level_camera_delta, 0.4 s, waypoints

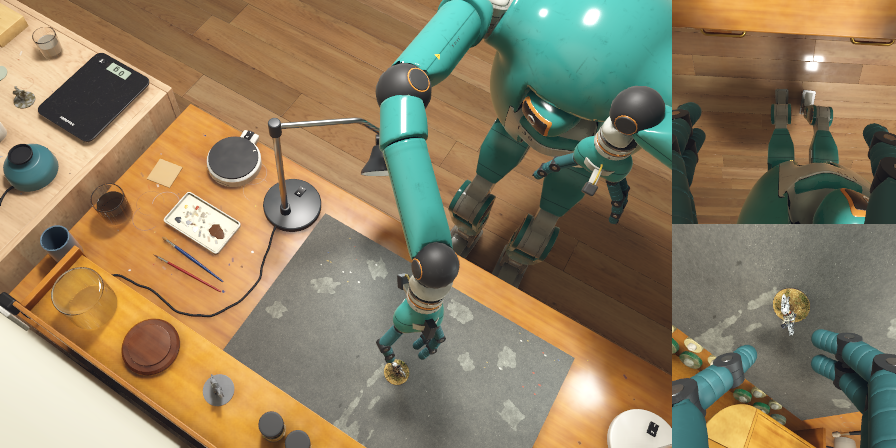R 140 1101 304, -11 94 -33, 93 21 30, 44, tips 0 -31 146, 12 30 146, -12 30 146. L 442 945 550, 0 100 0, -84 0 54, 126, tips 0 75 145, 12 -74 147, -12 -74 147. Camera 1212, 1 89 46, 100 -1 0

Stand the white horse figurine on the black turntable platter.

R496519498507505505497t500502500i500497501m500497501 L500500500
